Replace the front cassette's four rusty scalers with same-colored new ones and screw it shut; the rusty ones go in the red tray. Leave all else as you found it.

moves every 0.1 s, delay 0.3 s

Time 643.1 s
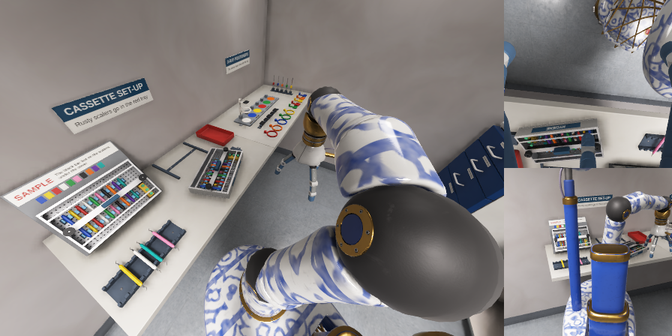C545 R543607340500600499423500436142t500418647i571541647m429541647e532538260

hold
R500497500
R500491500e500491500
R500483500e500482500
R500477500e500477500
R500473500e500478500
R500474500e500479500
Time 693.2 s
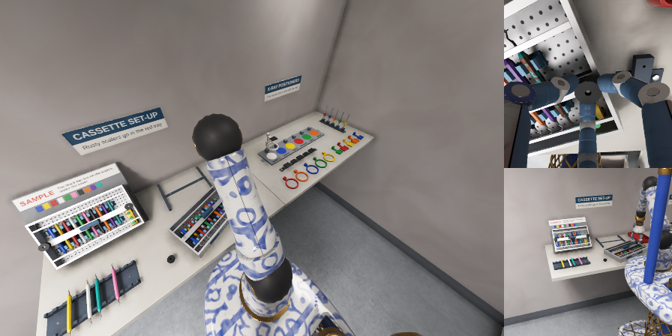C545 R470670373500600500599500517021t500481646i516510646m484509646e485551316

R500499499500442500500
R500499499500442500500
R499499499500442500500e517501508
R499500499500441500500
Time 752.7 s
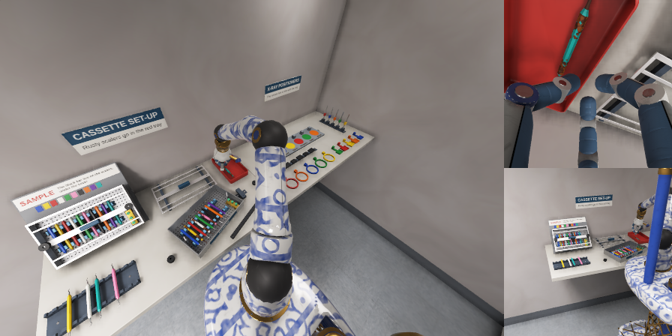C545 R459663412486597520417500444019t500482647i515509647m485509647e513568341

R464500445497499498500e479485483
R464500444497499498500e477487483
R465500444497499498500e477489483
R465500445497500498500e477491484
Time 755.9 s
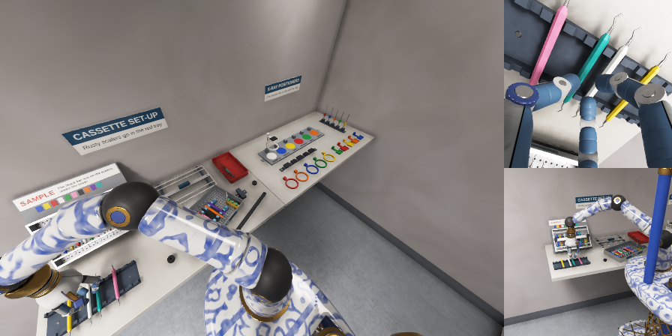C545 R369669271500600500421500438019t500482647i515509647m485509647e441575294

R500510500
R500510500
R500509500
R501505500
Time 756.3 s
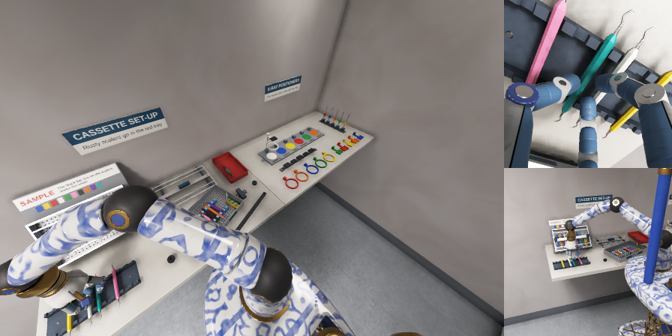C545 R369675272500600500421500438019t500482647i515509647m485509647e440579294

hold
hold
Rt500504500i497498500m502498500
Rt500506500i495497500m504497500
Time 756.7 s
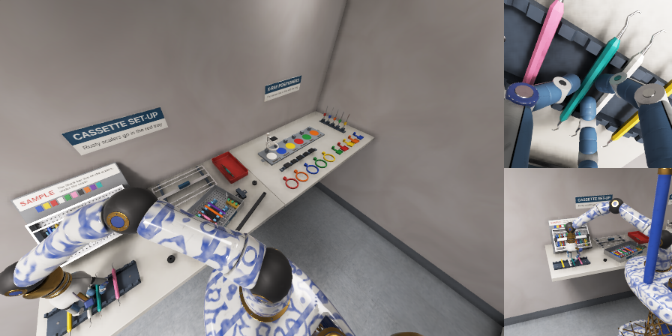C545 R369678272500600500421500438019t500482647i515509647m485509647e439580294

Rt500506500m504497500
R500500500t500500499i495496499m505497499
Ri494496499m506496499
Ri494495499m506496499
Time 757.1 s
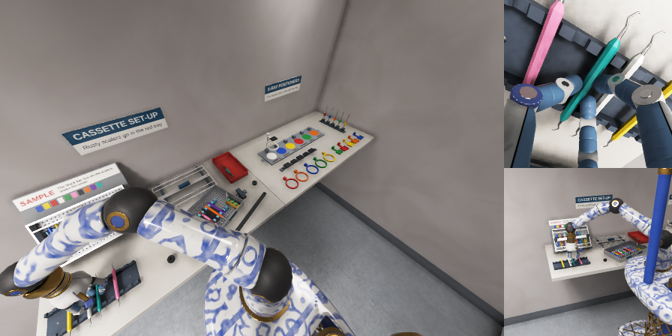C545 R369678272500600500421500438015t500485648i513508647m487508647e439580294

Ri494496499m505497499
Ri495496499m506496499
Rt500505498i495496497m504497497
Rt500508497i492494494m507495495
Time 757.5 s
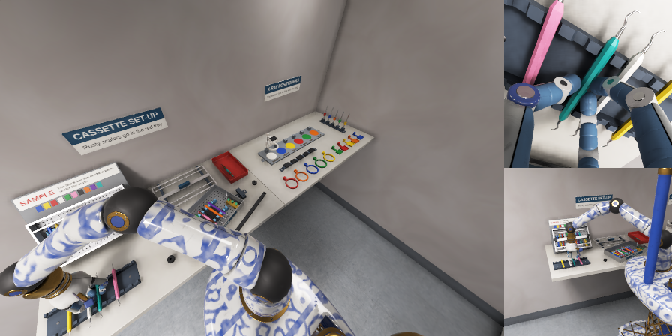C545 R369678272500600500421500438010t500483647i508506648m491506648e439580294

hold
Rt500508497m507495496
Ri493494496
hold
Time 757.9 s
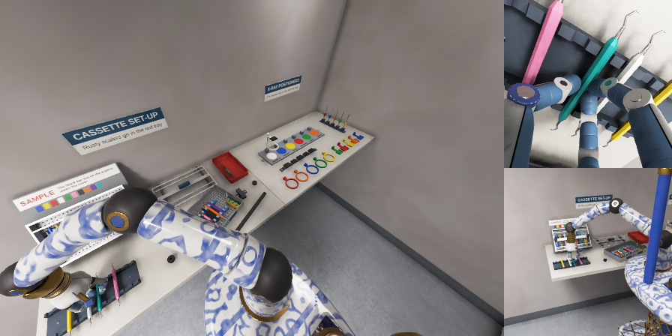C545 R369678272500600500421500438007t500483647i506505647m493505647e439580294

hold
R500497500
R500493500
R500490500
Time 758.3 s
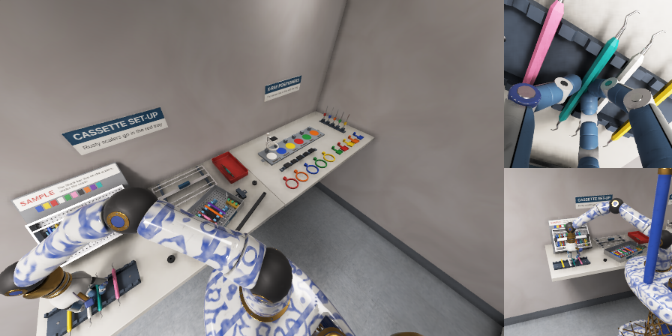C545 R369678272500600500421500438006t500484647i506505647m493505647e439580294

R500487500
R500479500
R502472502
R508472508500499500500e512485508
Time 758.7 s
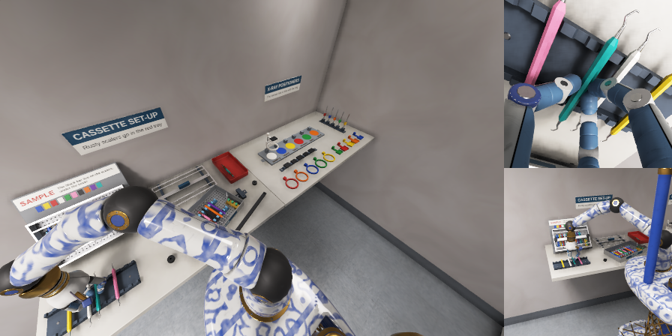C545 R369675272500600500421500438006t500484647i506505647m493505647e439579294

R516477515
R526486526500497499500
R535494534500496499500
R541499540500496500500
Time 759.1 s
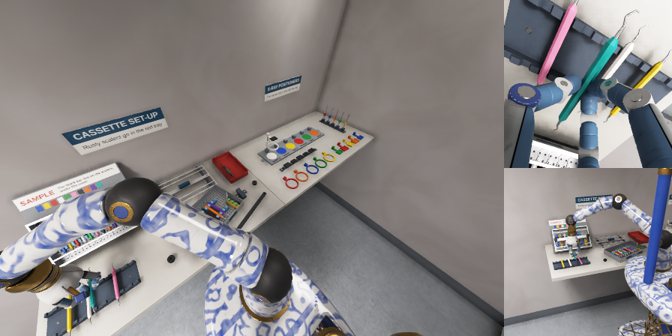C545 R371664274500600500422500437006t500484647i506505647m493505647e443574295

R544499543500496500500
R544499543500496499500
R544499543500495499500
R544500543500495499500e536484519
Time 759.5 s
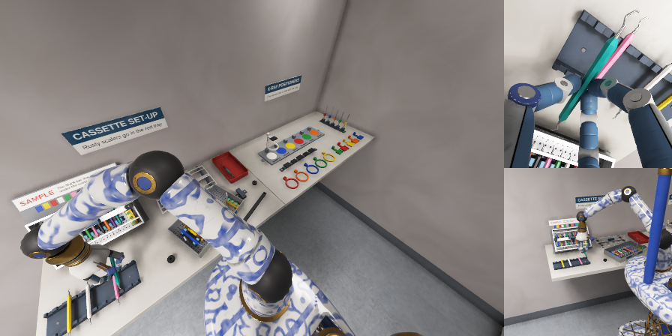C545 R386662288499600500425499434006t500484647i506505647m493505647e455563304

R545500542500496499500e537486517
R545500542500496499500
R544499542500495499500
R544499543500495499500
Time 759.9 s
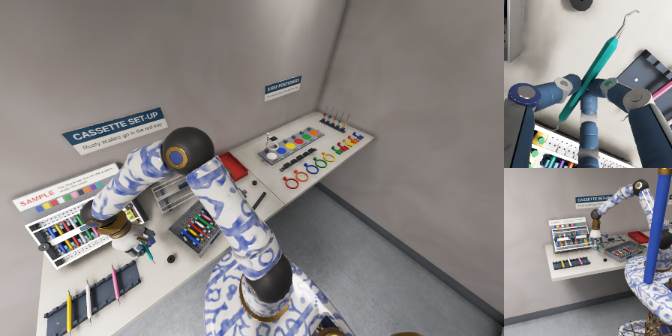C545 R405662306499600500430500429006t500484647i506505647m493505647e470555312

R544500543500496499500
R544500543500496500500
R544500543501496500500
R544499543501496499500
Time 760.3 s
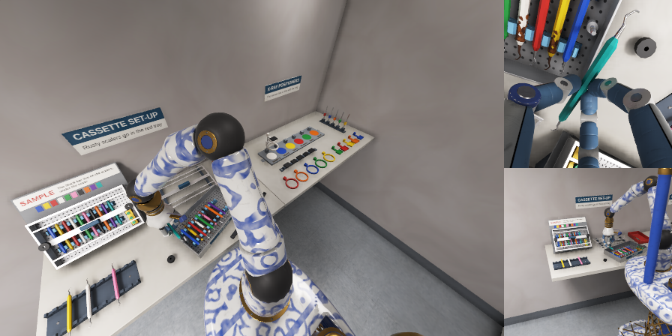C545 R423662324500600500435499424006t500483647i506505647m493505647e486550316

R544499542500495499500
R544500541500495499500
R542501539501496499500e527503509
R534505533501497500500e522506510
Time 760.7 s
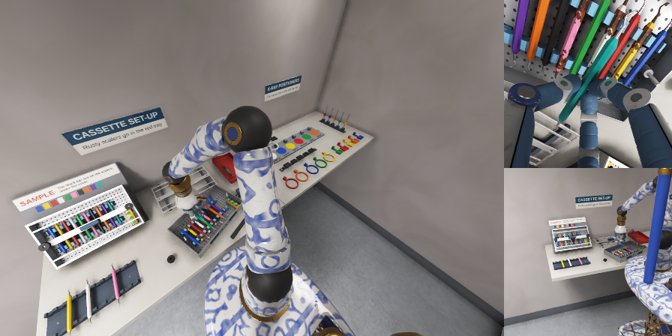C545 R442662342500600500440500420006t500483647i506505647m493505647e499548318

R526511526500497500500
R515516515
R507517506
R502511501
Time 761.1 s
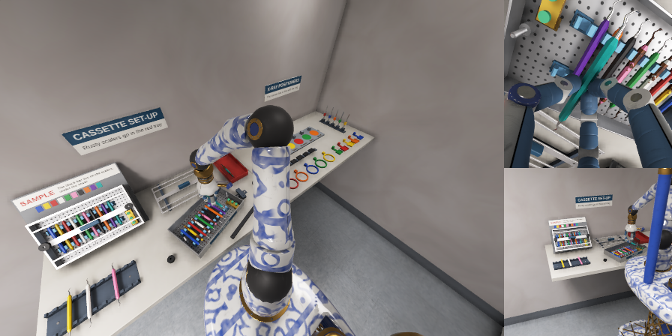C545 R458663357499600500444499417006t500483647i506505647m493505647e510549322

hold
R500500500
hold
hold
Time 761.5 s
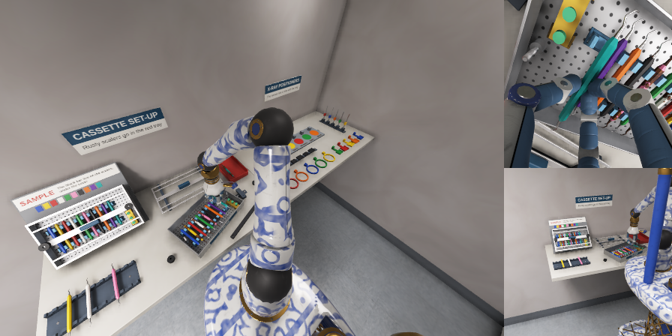C545 R461669359500600499445499416006t500483647i506505647m493505647e512553326

hold
R500506500
R500513500
R500514500
R500511500501500500500
R501508499
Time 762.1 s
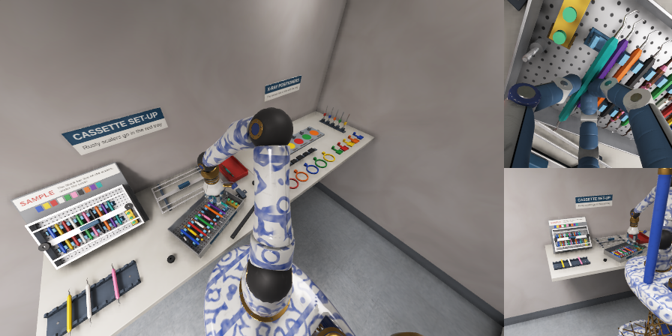C545 R461670360500600500445500416006t500483647i506505647m493505647e511553327

R500506499
R500505500
R500504500
R500502500
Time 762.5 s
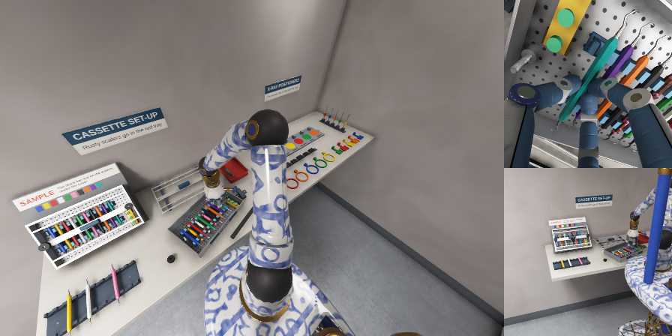C545 R461675359500600500445500416006t500483647i506505647m493505647e510555329

hold
R500500500
hold
hold
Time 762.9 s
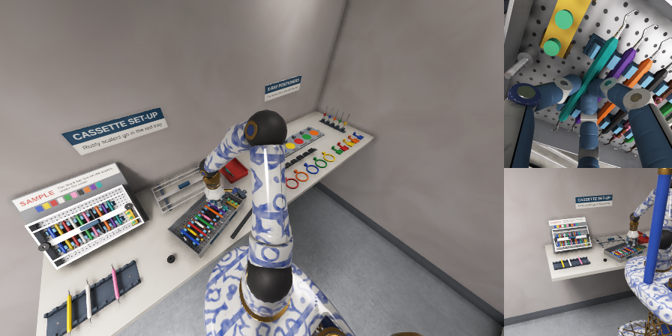C545 R461677360500600500445500416006t500483647i506505647m493505647e509556330

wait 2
R500499500
Rt500505497i497497496m503497497
Rt500501498i504501498m496501499
Rt500499499i509504500m491504500
Rt500499500i509504501m491504501
Rt500499500i509504501m491504501
Ri507503501
Ri506503501m495503501
